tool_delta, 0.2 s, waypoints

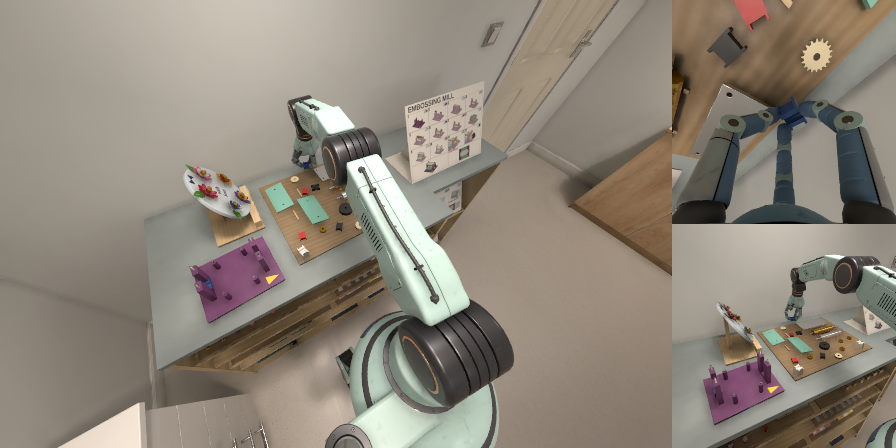R -113 620 734, -3 98 18, -62 -16 77, 21, tips 0 -13 147, 25 14 148, -12 7 147. Base. Camera 691, 0 82 57, 100 0 0

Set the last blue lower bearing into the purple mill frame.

R512493489500500498486t500501499i494496498m502502500
